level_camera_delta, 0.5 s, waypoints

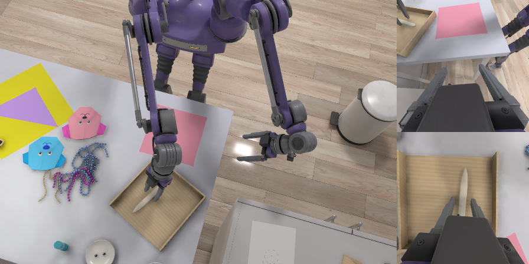R -111 1232 307, -26 93 -27, -71 0 71, 38. L 217 1207 475, -68 71 19, 27 0 96, 80. Camera 2009, 4 91 40, 100 -4 0

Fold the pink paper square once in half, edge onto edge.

R499459530495477498540 L500500500
